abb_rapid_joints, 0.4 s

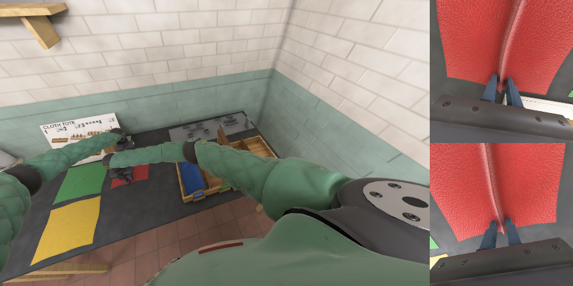R joints 59 -13 -94 49 64 -73 70, 740 343 14, 0 0 -100, -5 -100 0, 20. L joints 67 30 -98 51 -95 62 22, 949 333 14, 1 0 -100, 5 100 0, 20. Torso joints 928. Base. Head -20 48. Camera 141 -21 865, 62 -23 -75, -34 -94 1
T_ROB_R: MoveAbsJ [59.0,-13.0,-93.9,49.1,63.8,-73.0,69.9], vmax, fine, tool0;
T_ROB_R: g_MoveTo 20.3;
T_ROB_L: MoveAbsJ [67.1,29.6,-97.7,51.3,-95.0,62.1,21.7], vmax, fine, tool0;
T_ROB_L: g_MoveTo 19.9;
Set_torso [928.0];
Set_base [0.0,0.0,0.0];
Set_head [-20.1,48.0];

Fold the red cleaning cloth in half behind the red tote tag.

T_ROB_R: MoveAbsJ [58.9,-13.2,-93.9,48.7,63.8,-73.0,69.6], vmax, fine, tool0;
T_ROB_R: g_MoveTo 9.8;
T_ROB_L: MoveAbsJ [66.9,29.3,-97.7,50.8,-94.7,62.2,21.4], vmax, fine, tool0;
T_ROB_L: g_MoveTo 9.5;
Set_base [-0.1,0.0,0.0];
